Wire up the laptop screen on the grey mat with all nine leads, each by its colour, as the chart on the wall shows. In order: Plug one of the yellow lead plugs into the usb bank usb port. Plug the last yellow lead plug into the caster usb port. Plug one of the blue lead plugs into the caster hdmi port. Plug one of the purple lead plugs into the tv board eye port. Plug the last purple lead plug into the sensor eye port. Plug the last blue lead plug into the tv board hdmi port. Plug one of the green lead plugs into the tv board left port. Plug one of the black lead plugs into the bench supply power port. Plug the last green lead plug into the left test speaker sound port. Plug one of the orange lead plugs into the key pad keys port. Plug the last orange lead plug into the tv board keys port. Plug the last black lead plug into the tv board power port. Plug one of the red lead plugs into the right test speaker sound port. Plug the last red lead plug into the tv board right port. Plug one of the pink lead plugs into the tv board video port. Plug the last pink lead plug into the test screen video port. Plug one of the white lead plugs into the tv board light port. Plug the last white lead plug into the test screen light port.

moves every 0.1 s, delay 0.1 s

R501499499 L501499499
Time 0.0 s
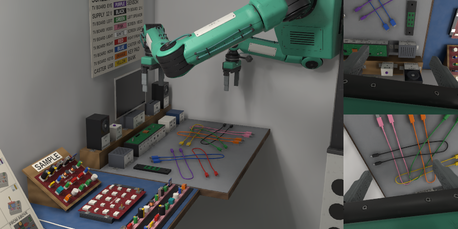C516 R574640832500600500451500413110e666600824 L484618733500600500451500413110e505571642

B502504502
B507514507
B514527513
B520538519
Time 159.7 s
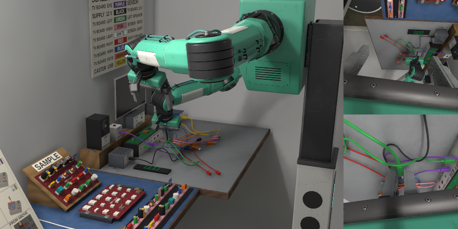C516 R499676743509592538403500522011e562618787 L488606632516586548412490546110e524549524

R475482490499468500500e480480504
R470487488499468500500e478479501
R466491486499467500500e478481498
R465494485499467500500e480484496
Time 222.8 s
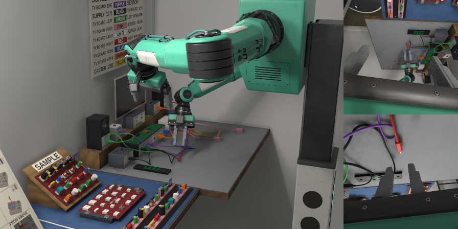C516 R510684746491587451598499480027e594605814 L487606632516586548412490546110e524549524

hold
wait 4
R501499501
hold
hold
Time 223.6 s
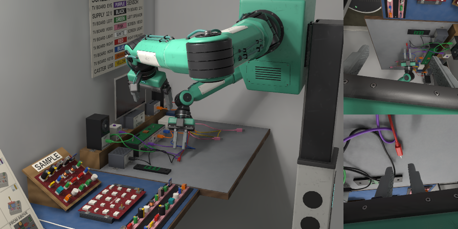C516 R510687746490587451598500480027e594606813 L488606632516586548412490546110e524549524

hold
R501507501
R502515502
R503520502500500501500
R502520501
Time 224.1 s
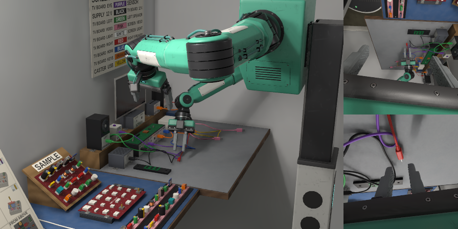C516 R511690746490587451598499480027e594608812 L488606632516586548412490546110e524549524

R501518499
R501513499
R501507499
hold
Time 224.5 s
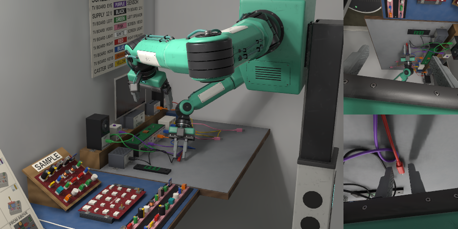C516 R511698746490586451598500480027e593611809 L488606632516586548412490546110e524549524

R501499500
hold
hold
hold
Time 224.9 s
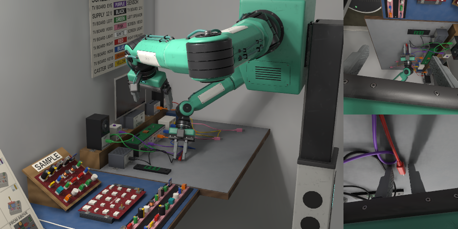C516 R511698746490587451598500480027e593611809 L488606632516586548412490546110e524549524

R500500499
R500501497
hold
R501501499500499500473
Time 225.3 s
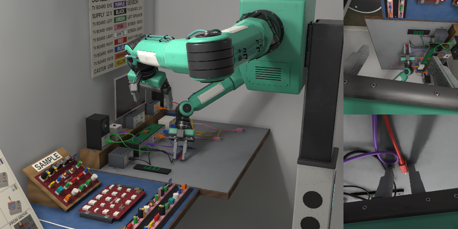C516 R510699745490587451598500480027e593612808 L488606632516586548412490546110e524549524

hold
hold
hold
R501499500500501500500
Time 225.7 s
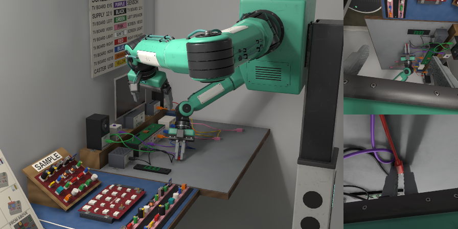C516 R511699745490587451598500481011e593612808 L488606632516586548412490546110e524549524

R500489501500502500500
R499477504500505500500
R497469512500516500500
R496466520499526501500
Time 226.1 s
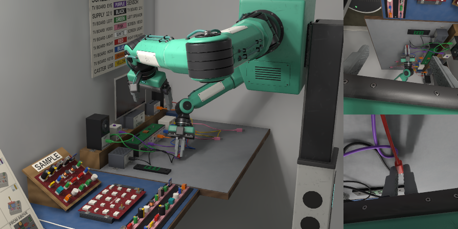C516 R510694746488587452597500477011e594610810 L487606632516586548412490546110e524549524

R496468527499531501500
R497473531499532500500
R499480537500532500500
R502487544500533500500
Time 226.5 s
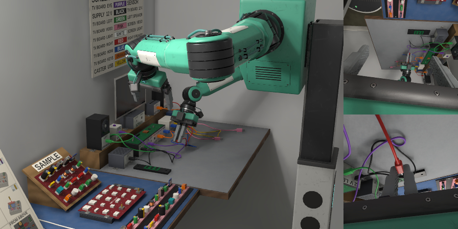C516 R508681757468586461578500438011e605603817 L488606632516586549412490546110e524549524

R503491547500533500500
R502492547500532501500
R498493546500532501500e515495502
R494495546500533500500
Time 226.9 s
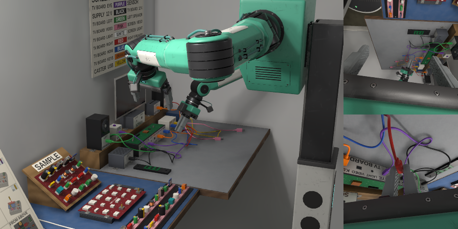C516 R509676777453586480539500408011e617598819 L488606632516586548412490546110e524549524

R488496545500533500500
R484499544500532500500
R482504543501532500500
R482512539501529500500
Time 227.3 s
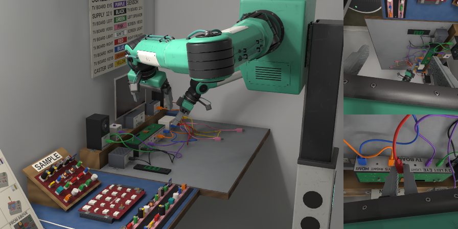C516 R504675797449586504491500400011e619601818 L488606632516586548412490546110e524549524

R486527524501518501500
R493540510500507501500
R503535500500501500500
R510521496
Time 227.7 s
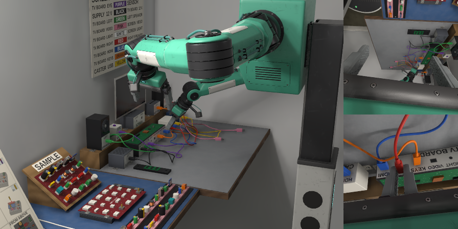C516 R498686808452586519463500407011e613611811 L487606632516586548412490546110e524549524

R509509496
hold
R501500499
hold
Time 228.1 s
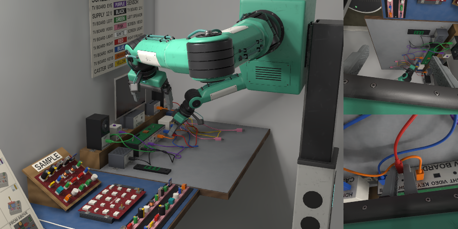C516 R501692807452586519464500407011e614613809 L488606632516586548412490546110e524549524

hold
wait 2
R501499499
hold
hold
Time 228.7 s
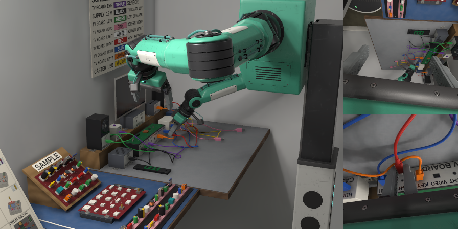C516 R501692807452586519464500407011e614613809 L488606632516586548412490546110e524549524

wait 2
R499499502500500499500
R497498503
R496498503499501498500
R497498503
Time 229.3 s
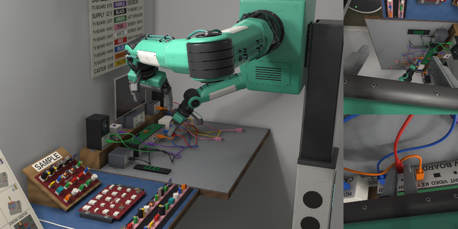C516 R500691808453586519464501407011e613613809 L488606632516586548412490546110e524549524

R497498503499500498500
R497498502
R496498503499500499500
R496499503
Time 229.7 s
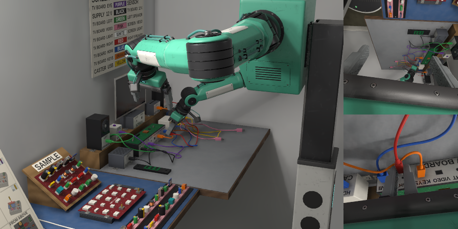C516 R498691809455588518463500407011e610613810 L488606632516586548412490546110e524549524

R496499503
R496499502
R495499502
R495499502
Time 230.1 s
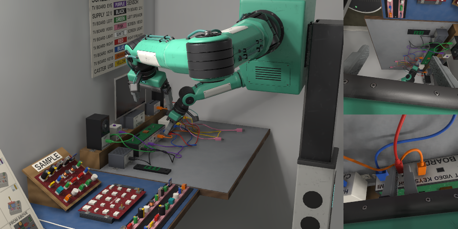C516 R496691810456588517463500407011e608613809 L488606632516586548412490546110e524549524

R496499503
R496499502
R495499502
R495499502501500501500e493499500
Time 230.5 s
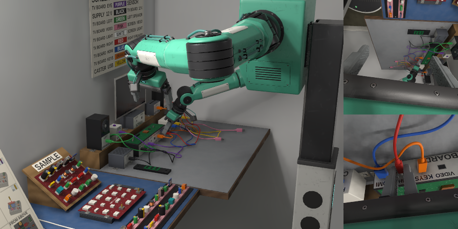C516 R493691811456588517463500407011e606613809 L488606632516586548412490546110e524549524

R494499503
R492499504
R490499505501500503500
R488499506
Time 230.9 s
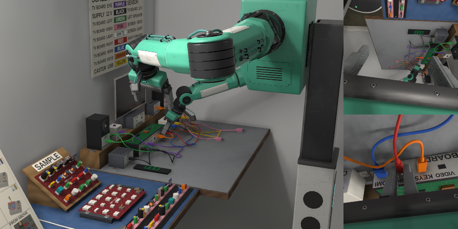C516 R493691811457589517463500407011e605613809 L488606632515586549412490546110e524549524

hold
R488499506
hold
hold
R486499506
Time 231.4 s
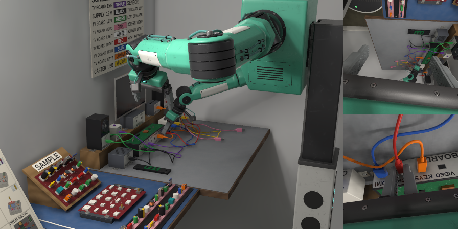C516 R493691811457589517463500407011e604613809 L488606632515586549412490546110e523549524

R484499507501500505500
R483499507
hold
hold
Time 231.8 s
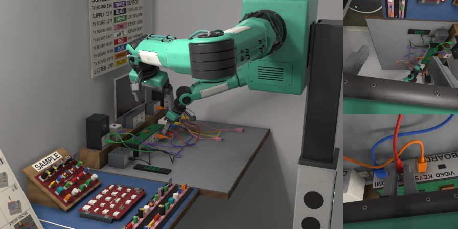C516 R493691811457588517463500407011e604613809 L489606632515586549412490546110e523549524

hold
R483499508502500505500
R482499508502500506500
hold
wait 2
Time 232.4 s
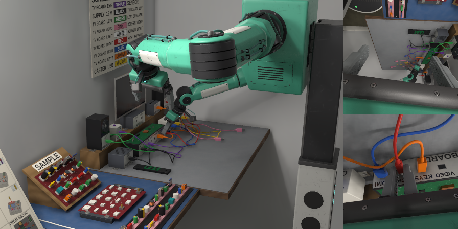C516 R493691811456588518463500407011e604613809 L489606632515586549412490546110e524549524

R482498508502500506500
hold
R482498507502500506500
hold
hold
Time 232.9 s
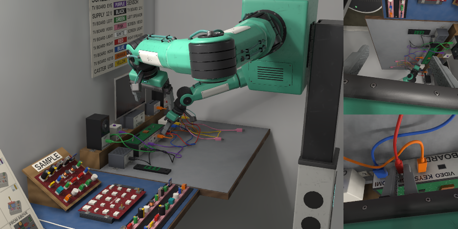C516 R493691811455587518463501407011e605613809 L489606632515586549412490546110e524549524

R493499503501500504500
R502500500500500503500
R503502499500500502500
R503503498
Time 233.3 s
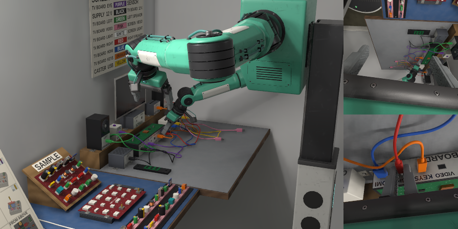C516 R493691811453586518463500407011e607613809 L487606632516586548412490546110e524549524

R502501499
hold
R499499501
R497499502
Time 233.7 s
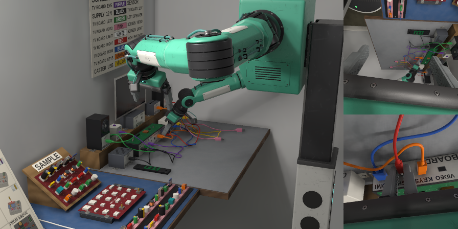C516 R493692811453586519463500407011e607614809 L488606632516586549412490546110e524549524

R496499502
R497500501
R498499501
hold
